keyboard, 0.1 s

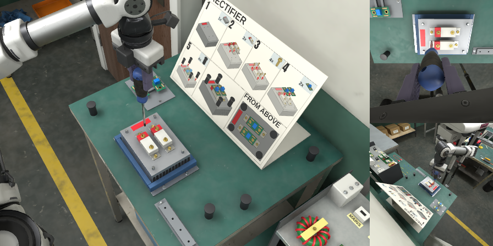R -99 649 607, -2 100 -1, 73 1 -68, 33. Base. Camera 906, 0 80 60, 100 0 0

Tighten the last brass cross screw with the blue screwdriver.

> d2 w2 q12 x9
